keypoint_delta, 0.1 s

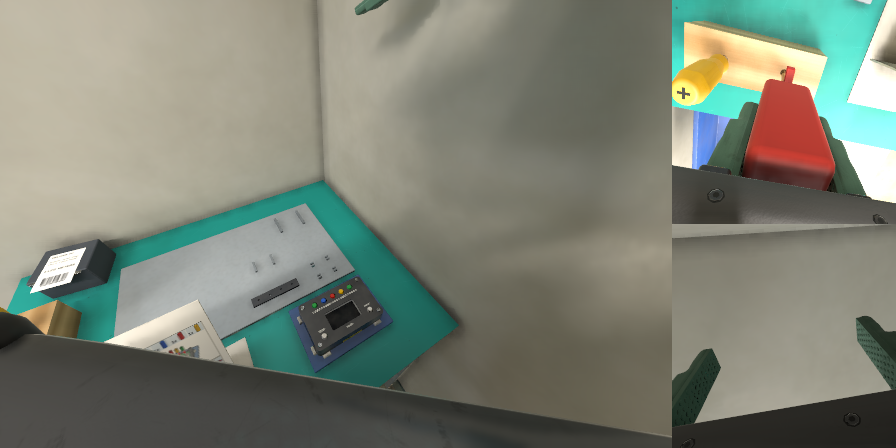R 26 -43 505, -45 33 83, 30 93 -21, 110. L -598 337 100, 0 100 0, 50 0 -86, 42. Base. Camera 1418, 0 71 70, 100 0 0

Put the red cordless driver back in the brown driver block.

R500500500500500501501500500 L500526500495500509505500491 B500500500
